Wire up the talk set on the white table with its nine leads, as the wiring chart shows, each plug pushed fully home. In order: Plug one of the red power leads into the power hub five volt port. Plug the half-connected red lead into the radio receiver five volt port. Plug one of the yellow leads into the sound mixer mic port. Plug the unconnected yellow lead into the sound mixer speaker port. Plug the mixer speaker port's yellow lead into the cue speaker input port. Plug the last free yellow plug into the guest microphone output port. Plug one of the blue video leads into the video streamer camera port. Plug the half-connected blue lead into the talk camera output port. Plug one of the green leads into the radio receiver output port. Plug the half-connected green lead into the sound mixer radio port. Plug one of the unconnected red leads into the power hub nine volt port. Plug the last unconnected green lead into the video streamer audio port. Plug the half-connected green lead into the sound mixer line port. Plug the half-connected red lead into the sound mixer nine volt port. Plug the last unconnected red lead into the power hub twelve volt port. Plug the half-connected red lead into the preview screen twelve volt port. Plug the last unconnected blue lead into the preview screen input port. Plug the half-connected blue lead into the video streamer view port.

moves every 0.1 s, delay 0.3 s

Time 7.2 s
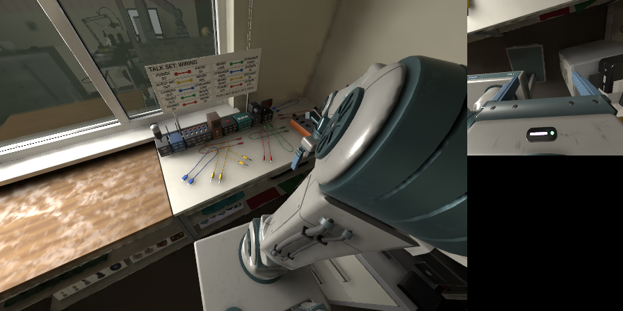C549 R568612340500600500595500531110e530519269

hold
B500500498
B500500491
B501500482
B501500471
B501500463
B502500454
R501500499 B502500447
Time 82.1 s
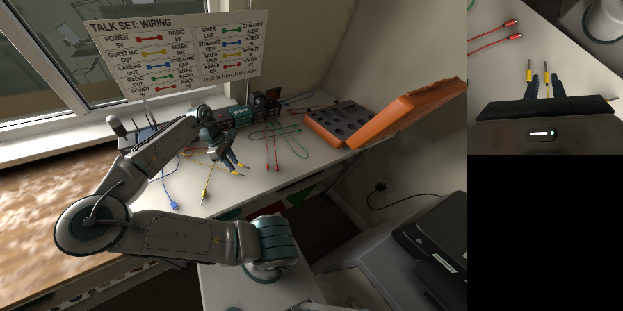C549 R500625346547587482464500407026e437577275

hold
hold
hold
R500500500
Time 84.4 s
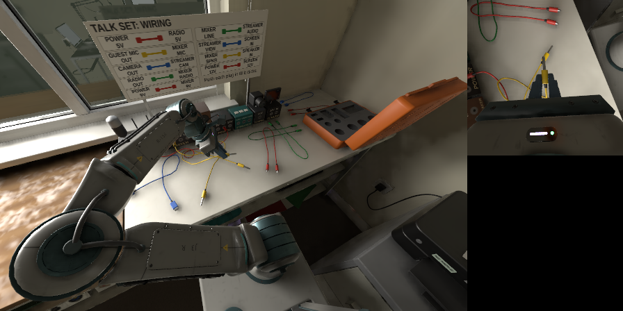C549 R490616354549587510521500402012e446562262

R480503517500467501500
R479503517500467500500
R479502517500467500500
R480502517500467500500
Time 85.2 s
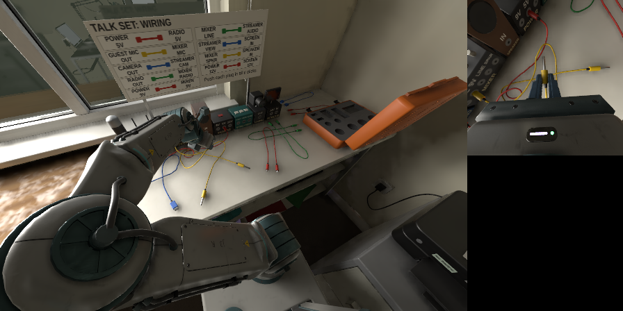C549 R473618368520587545592500460012e465542257

R480503517500467500500
R481504516500469501500
R482507515500472501500
R486511513500479500500
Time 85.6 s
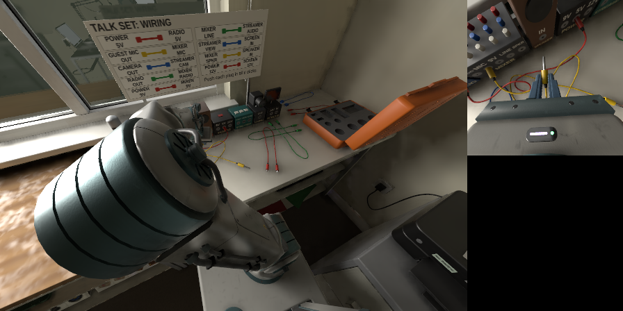C549 R464619375497587550600500506012e482529267

R491516509500489500500
R496516505500496500500
R499510502
hold
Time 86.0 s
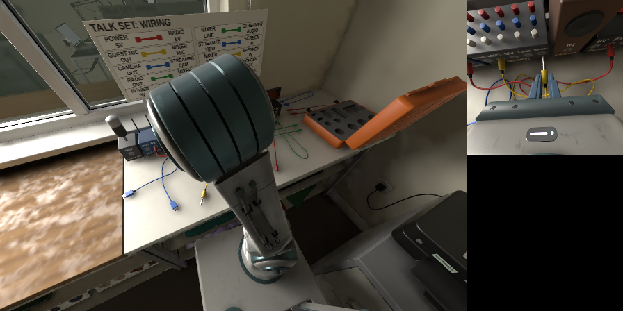C549 R457622381480587546592500540012e495524283

hold
hold
hold
R500500501
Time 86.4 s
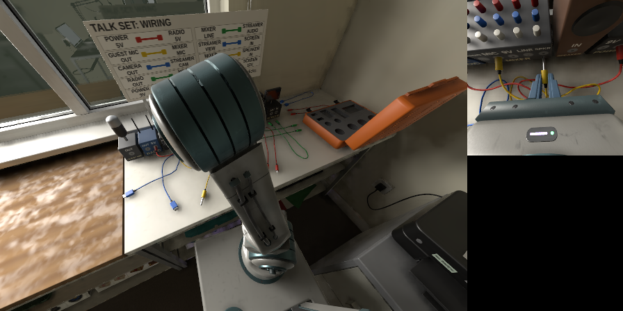C549 R457626382479586546591500542012e494524287

R500500503
R499501505
R498501506
R498500505
R498499505
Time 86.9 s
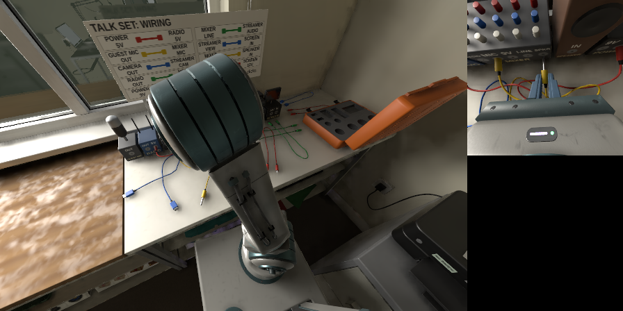C549 R457626383479587546591500541012e493525287

R498499505
R498500506
R498500505
R498500505
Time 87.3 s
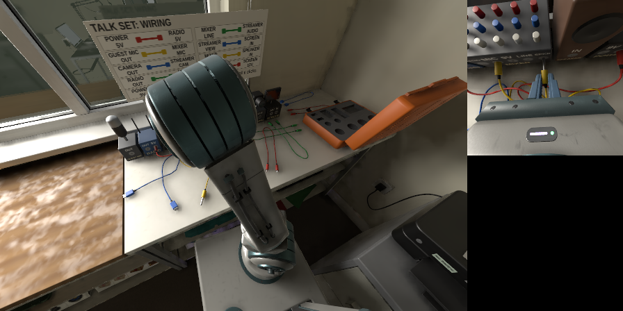C549 R456626385479587545591500542012e492525289

R498500506
R498500507
R498500507
R498500506
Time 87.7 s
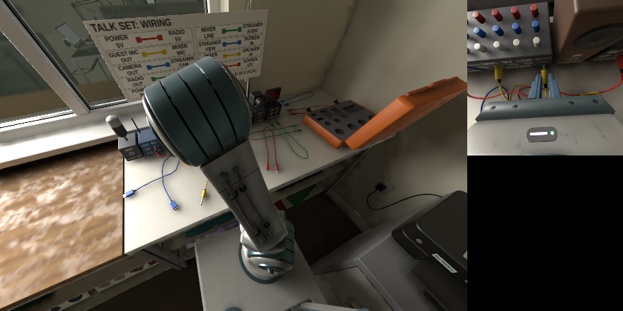C549 R455626387479587545591500542012e490526290

R498500507
R497500508501500500500
R497500509
R497500509
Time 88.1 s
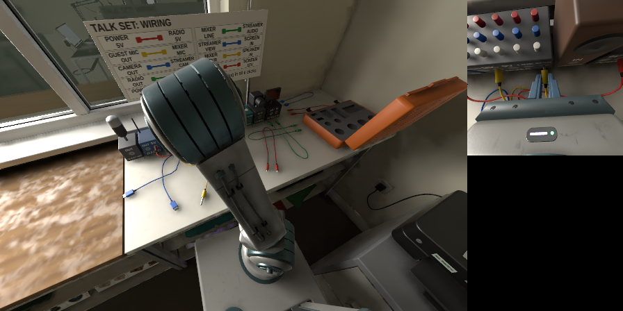C549 R454626388479587545591500542012e489527292

R497500509
R497500509
Re492503501
R498500505
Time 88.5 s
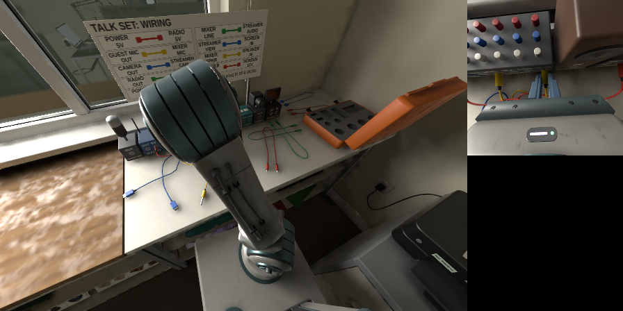C549 R453626391479587545591500542012e488528293

R499500503
hold
R500500503
hold
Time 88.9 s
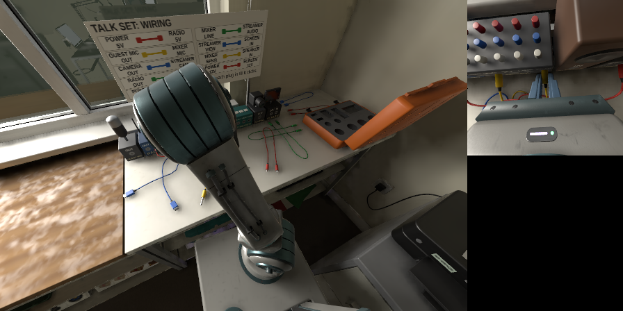C549 R453626391479587544591500542012e486528293

hold
R500500501500500500500
hold
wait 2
R500500500
